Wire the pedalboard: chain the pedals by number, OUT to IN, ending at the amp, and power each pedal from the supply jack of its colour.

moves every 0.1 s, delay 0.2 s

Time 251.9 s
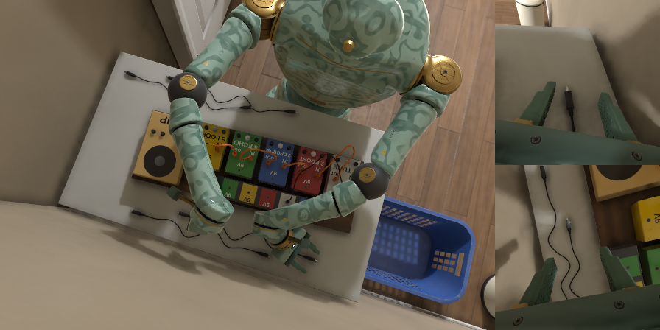C579 R460745265471595508528500596058e462700331 L545780226563559449437500422058e573723280

L504504502
L504503502
L503503502
L502504502
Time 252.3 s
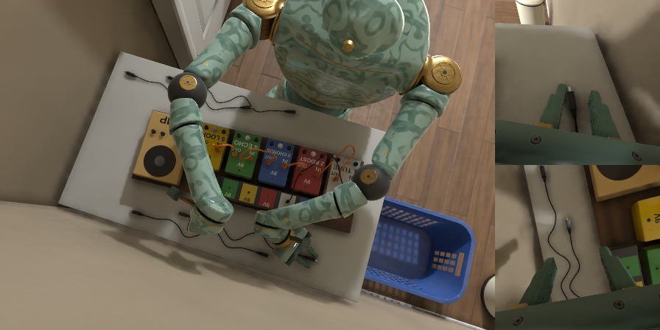C579 R460745265471595508528500596058e462700331 L546781226563559449437500422031e575723279

L501505501
L501505500
L500505500
L500505501
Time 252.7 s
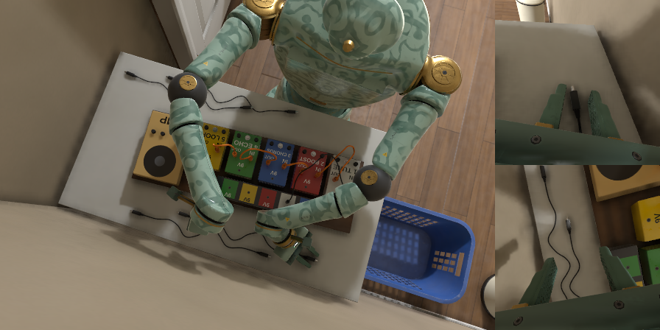C579 R460745265471595508528500596058e462700331 L547784226563559449437500422031e575724279

L500505501
L500505501
L500499501
hold
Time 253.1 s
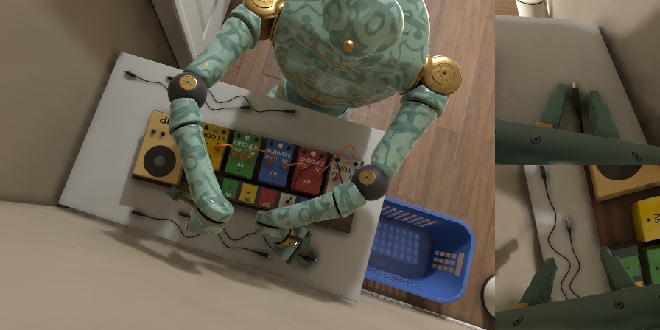C579 R460745266471595508528500596058e462700331 L547785227563558449437500422031e574726280

hold
L501499500
hold
hold
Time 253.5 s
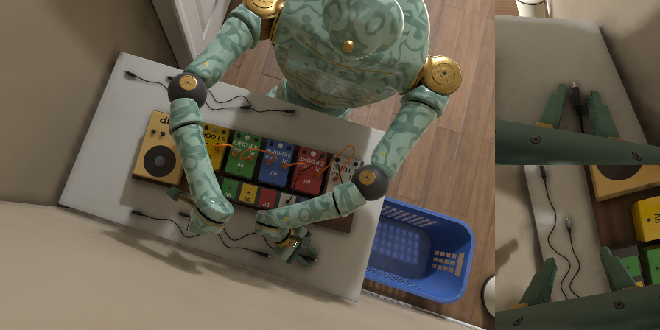C579 R460745265471595508528500596058e462700331 L547785227563559449437500422031e574726279

L500499500500500500469
hold
hold
hold
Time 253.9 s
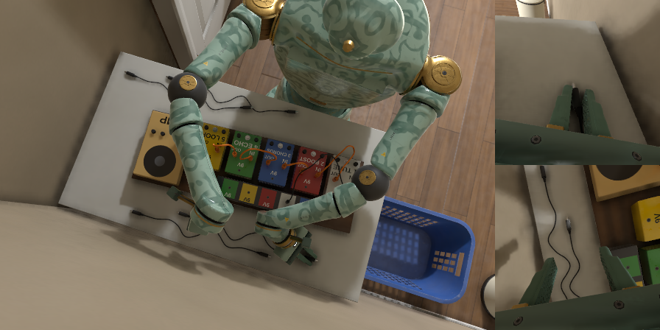C579 R460745265471595508528500596058e462700331 L547785226563559449437500422010e574726279

hold
R497504500501500503500 L499497501503500504500
R492511500502500508500 L497492500507500510500
R490516499503500511500 L496489499511500514500
R489517499503500511500 L495488500512500515500
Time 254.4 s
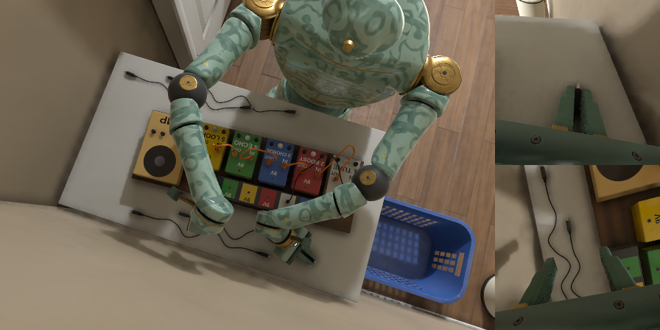C579 R459747265468594509528500596058e463701331 L546784227560563451437500422010e577723277

R488517499503500511500 L495489500512500515500
R487518500503500512500 L495489500512500515500
R488519500503500513500 L495492500512500515500
R488520499503500513500 L495493500511500515500
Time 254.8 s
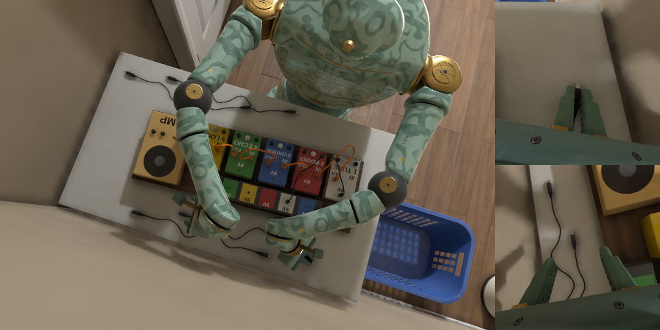C579 R454755265452587514528500596058e465706328 L544780226544583465437500422010e585718273

R487521499503500513500 L496494500511500515500
R487522499503500513500 L496495500511500515500
R488523499503500512500 L496496500510500513500
R491525499502500510500 L497497500508500510500
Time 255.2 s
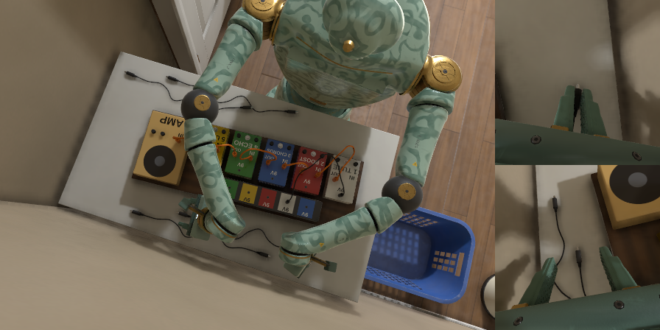C579 R448764265436575519528500596058e470714324 L542777226524595481437500422010e593717270

R494526500501500507500 L498498500506501507500
R496527500 L499499500503500504500
R499521500500499501500 L499499501501500502500
R500509501 L500499501
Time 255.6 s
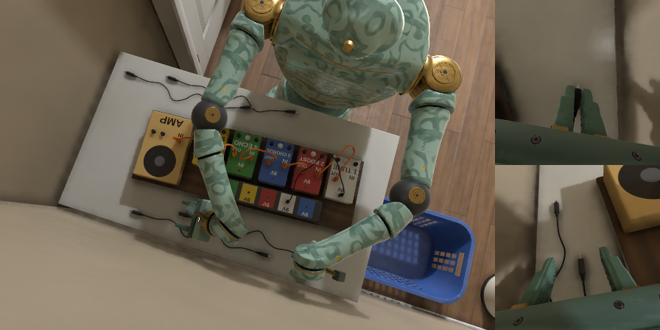C579 R444775264427565522529500596058e474723322 L541776226511599492437500423010e595718269

R500501501500500500500
hold
hold
R501499501500500500465
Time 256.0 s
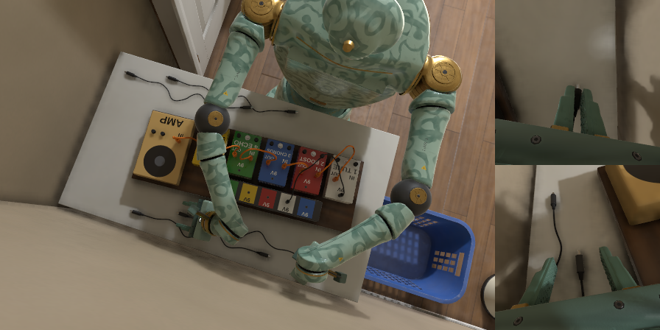C579 R444779264427565521528500596058e475725322 L540776226510599492437500423010e596718269

R500500501
R499503501
R498505500
R498504500
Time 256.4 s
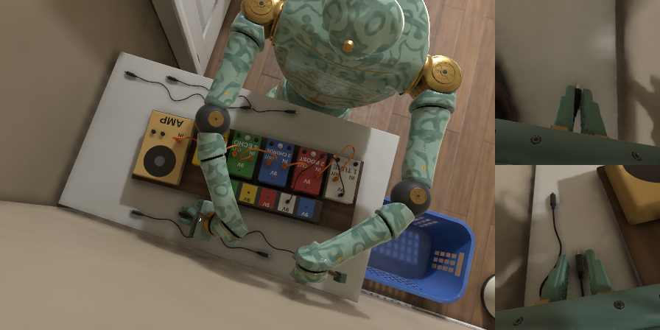C579 R444780264427565521528500596023e475725322 L540776226510599492437500423010e596718269

R499504500
R499505501
R499505501
R500505501
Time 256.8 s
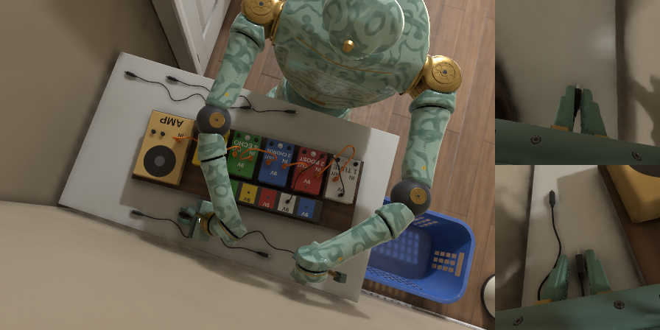C579 R443782264427565522528500596023e475727322 L540776226510599492437500423010e596718269

R501505500
R500504500
R500504501
R500506501
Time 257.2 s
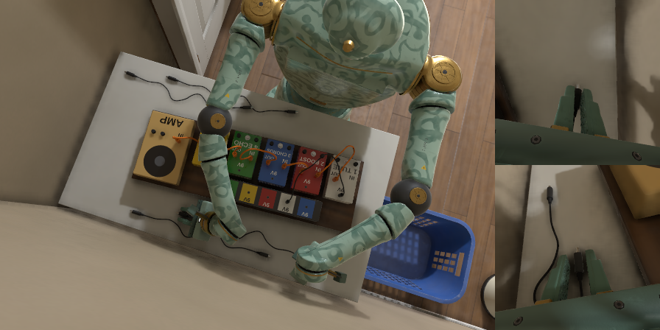C579 R443785264427565521528500596023e476728321 L540776226510599492437500423010e596718269

R500500500
hold
hold
hold
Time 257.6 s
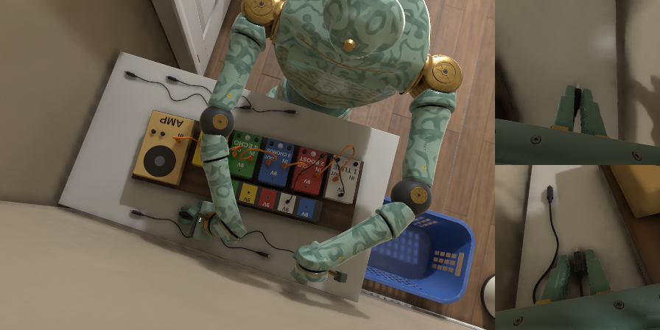C579 R443784264427565522528500596023e476728321 L540776226510599492437500423010e596718269

hold
hold
R500500501500500500477
hold
hold
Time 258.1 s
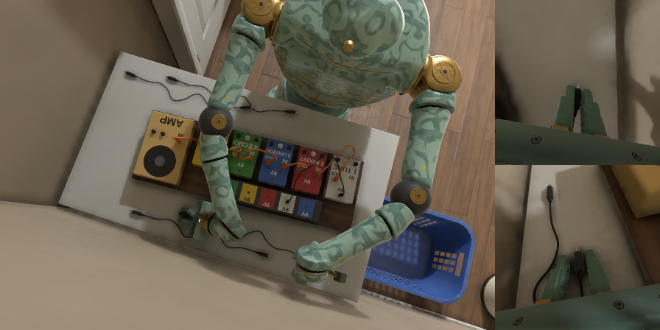C579 R443784264427565522528500596023e476728321 L540776226510599492437500423010e596718269

hold
R501493500499500496500 L500493502501500501500
R507471499496499486500 L500476505504501506500
R512450499493498477500 L500460508507502510500
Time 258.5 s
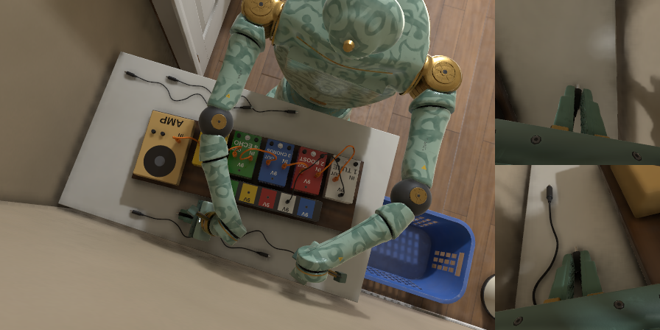C579 R443784264428565522528499596010e475727322 L540776226510599492437500423010e596718269

R516441499493498473500 L501454511509503511500
R519444498493498472500 L500456512510503511500
R524451496494498471500 L500461514510503511500
R530456495494497471500 L500466517510503511500
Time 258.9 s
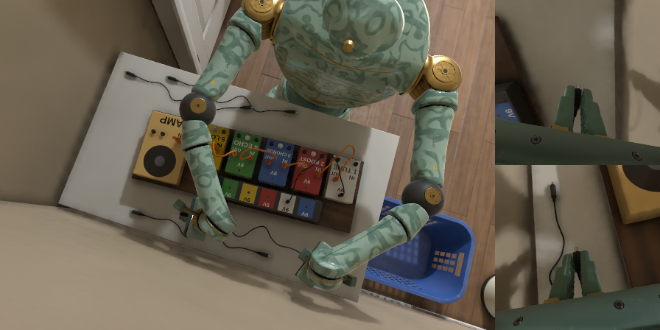C579 R449764263453587512526500597010e463712329 L540759229496600503434499425010e603711268

R536461495494497472500 L500470521509504510500
R541466494494497472500 L500473524510504510500
R544469493495496472500 L500475525510504510500
R545469493495496472500 L500476525510504510500
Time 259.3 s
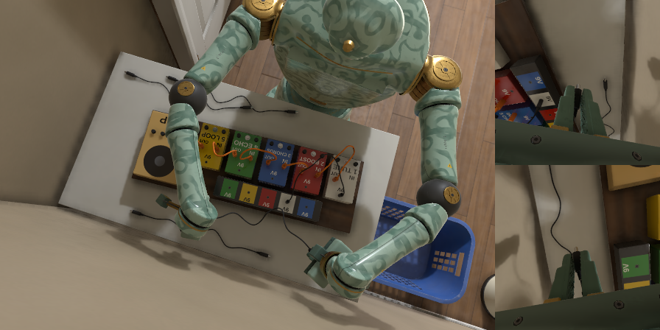C579 R463747260494600501522500598010e461705331 L540745237481596518431499428010e610707267

R546468493495497471500 L500475526511504510500
R545468494496497471500 L500475526511504510500
R545469494496497472500e510506491 L499475526511504510500
R539473494497497475500e511511491 L499479523510504509500e504513499
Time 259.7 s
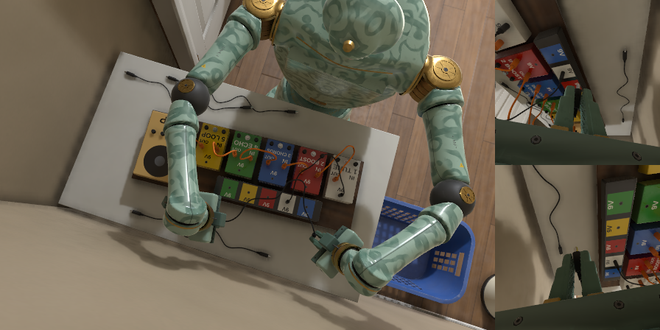C579 R482733256536593493517500599010e465703329 L540734248468588534427500432010e616706267

R522485497498498485500e508508494 L500488513e501515497
R506496499
hold
hold
